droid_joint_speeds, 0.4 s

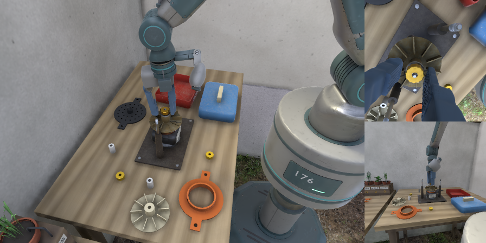R joints 62 28 107 -1 50 -98, 258 -445 141, -6 7 -100, -59 80 9, 36. Torso joints 163. Base. Camera 711 -124 620, -61 -38 -69, -52 85 0

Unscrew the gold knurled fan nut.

[0.03, -0.02, 0.03, 0.25, -0.08, 2.02, 0.60, 0.000, 0.000, 0.000, 0.000]
